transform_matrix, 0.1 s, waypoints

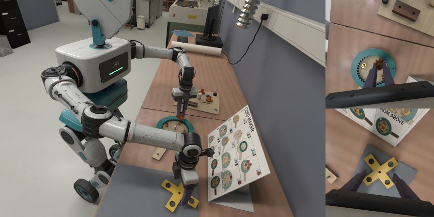R 621 -229 50, 0 0 -100, 61 -79 0, 98. L 451 178 92, 0 0 -100, 77 64 0, 19. Base. Camera 690 -639 730, -32 74 -59, 89 45 8
right matrix: 0.790 0.613 -0.004 0.621 0.613 -0.790 0.003 -0.229 -0.002 -0.005 -1.000 0.050; gripper: 0.098
left matrix: -0.639 0.769 0.000 0.451 0.769 0.639 0.004 0.178 0.003 0.003 -1.000 0.092; gripper: 0.019
base: 0.000 0.000 0.000

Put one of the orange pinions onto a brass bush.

right matrix: 0.790 0.613 -0.002 0.621 0.613 -0.790 0.000 -0.228 -0.001 -0.001 -1.000 0.043
left matrix: -0.632 0.775 0.002 0.450 0.775 0.632 -0.001 0.175 -0.002 0.001 -1.000 0.071; gripper: 0.000
